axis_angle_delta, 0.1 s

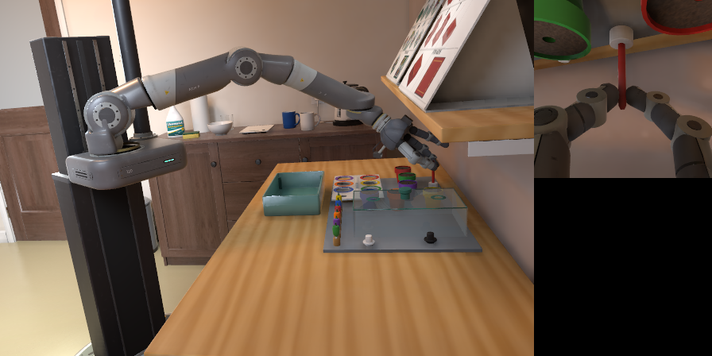R 672 669 87, 75 17 -64, -17 98 6, 4, tips 0 -16 176, 30 115 165, 0 11 178, -30 114 165. Base. Camera 1184 -564 422, -67 69 -26, 73 68 -9

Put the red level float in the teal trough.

position: 0.0 0.0 0.3; gripper: 0.0; thumb: 0.0 0.3 -0.1; index: 0.0 -0.8 0.5; middle: 0.0 -0.7 -0.3; ring: 0.0 -0.7 0.4
base: 0.0 0.0 0.0
